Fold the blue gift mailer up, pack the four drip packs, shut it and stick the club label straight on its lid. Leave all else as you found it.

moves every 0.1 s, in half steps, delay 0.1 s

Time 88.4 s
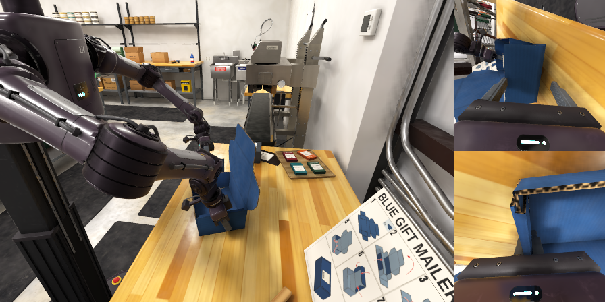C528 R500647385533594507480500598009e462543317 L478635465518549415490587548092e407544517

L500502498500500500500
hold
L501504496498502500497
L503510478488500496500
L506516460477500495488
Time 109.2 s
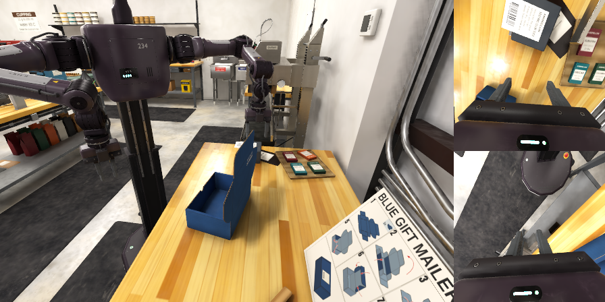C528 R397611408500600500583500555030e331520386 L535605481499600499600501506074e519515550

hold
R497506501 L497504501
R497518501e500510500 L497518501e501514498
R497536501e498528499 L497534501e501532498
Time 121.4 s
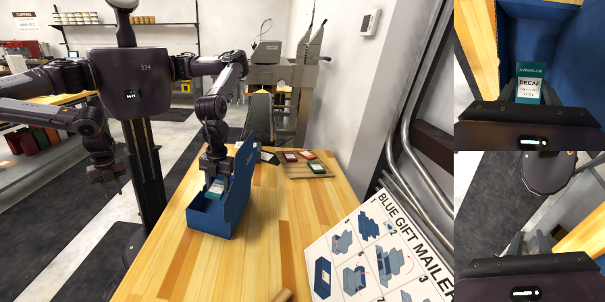C528 R396630408500600500583500555030e330540386 L490621401500600501593500465054e506528468

hold
hold
hold
hold
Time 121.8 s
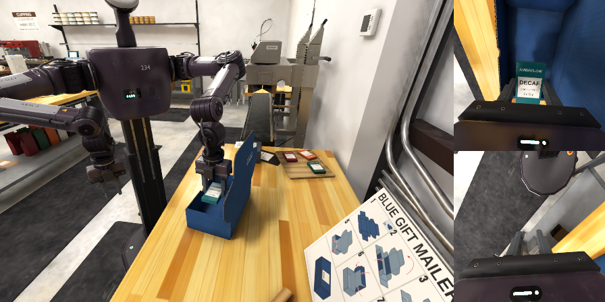C528 R396630408500600500583500555030e331540386 L489621398500600500593500464054e505528466

L500502500
L502502501
hold
hold
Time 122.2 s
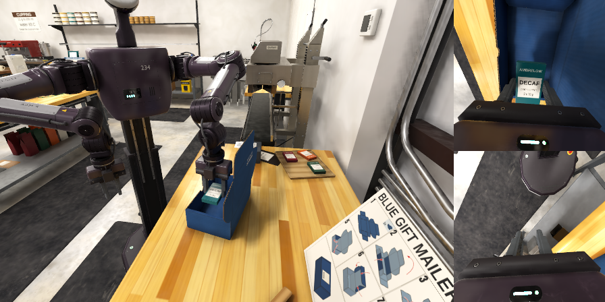C528 R396630408500600500583499555030e330540386 L489621398500600500593500464054e504528466

L504544505
L504588505
L501606503
L500600500
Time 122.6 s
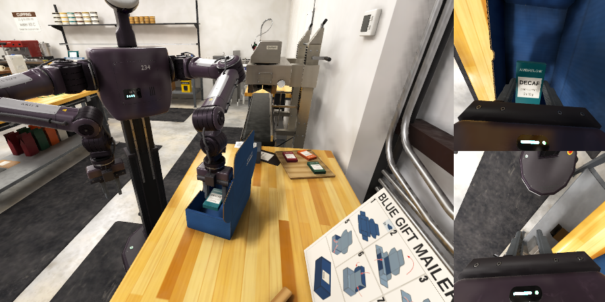C528 R396630408500600500583499555030e330540386 L490631398500600500593500464054e504534465

L501578503
L499550504498502499518
L499524504
L501508503
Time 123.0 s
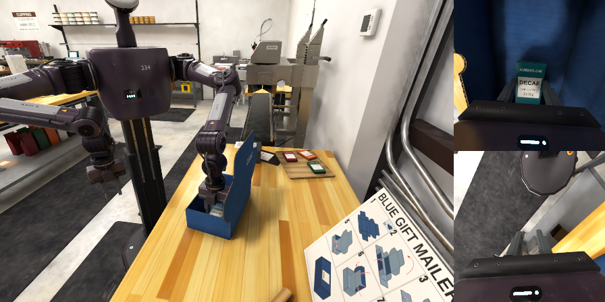C528 R396630408500600500583499555030e330540386 L490648398500600500593500464054e500544463

hold
L501502503
hold
hold
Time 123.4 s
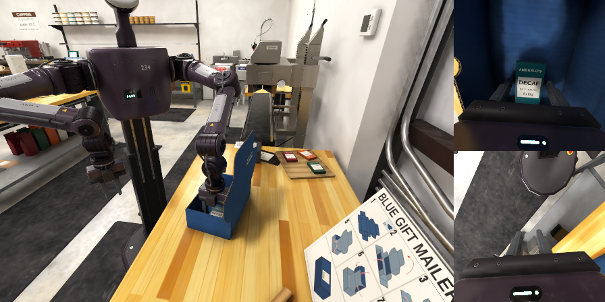C528 R396630408500600500583499555030e330540386 L490649398501600500593499463072e500544462

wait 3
L501500503
hold
L501500503
hold
hold
L501454503e509460504
L501406503e518432512
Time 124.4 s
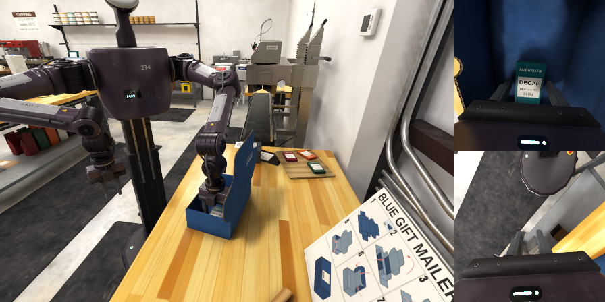C528 R396630408500600500583499555030e330540386 L490648399500600500593500464072e500544463

L501388506e522422517
L504396519
L522424555
L539460595
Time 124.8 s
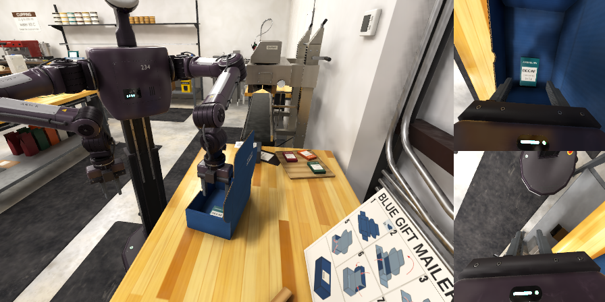C528 R396630408501600500583499555030e330539386 L491624401501600499593499463072e506530467

L548484617
L548496624e558484609
L548500624e547486614
L546500623502498501500e536490617
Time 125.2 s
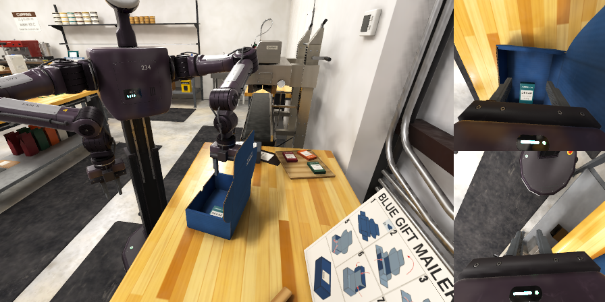C528 R397630408500600500583500555030e330540386 L501620426501600499593499464072e519526489

L550500621e527498623
L555500617502498501500e517502628
L567502613500494500500e503506624
L578502604500488500500
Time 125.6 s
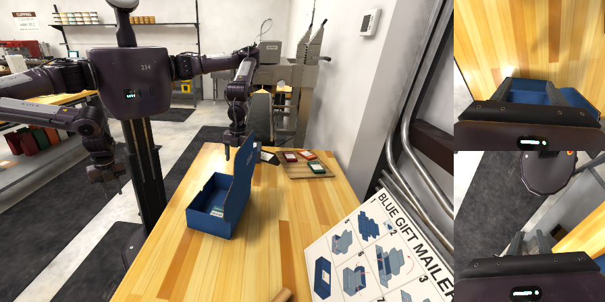C528 R396630408500600500583500555030e330539386 L512620453500600500594500465072e526526517

L594502586502484501500
L607502567503482499500
L615502551501482498500
L622502539501484498500
